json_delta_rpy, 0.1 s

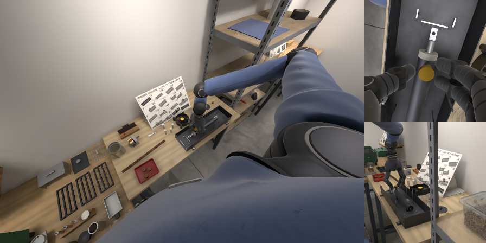R 523 -328 929, 0 0 -100, 92 38 0, 30, tips 0 -27 176, 15 25 178, -15 26 178. Base. Head -24 55. Camera 122 -38 1726, 52 -23 -82, -41 -91 0

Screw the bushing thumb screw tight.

{"arm": {"position": {"x": 0.6, "y": -0.7, "z": 0.0}, "rotation": {"roll": 0.0, "pitch": 0.1, "yaw": 10.1}}}
